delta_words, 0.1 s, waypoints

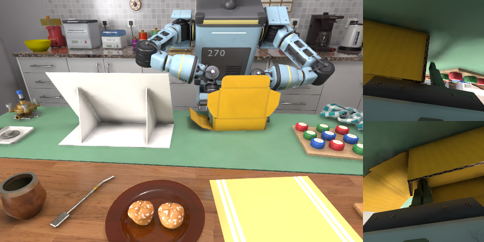R 136 421 849, 2 84 -54, 100 -2 1, 3. L 358 419 860, 4 70 -71, 100 -3 2, 31. Base. Camera 442, 0 44 90, 100 0 0

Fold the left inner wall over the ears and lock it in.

R left 8 down 11 near 2 tipaway 2 cw 2 tipleft 1 open 1 L right 12 down 15 near 3 ccw 1 tipright 2 close 1 B500500500
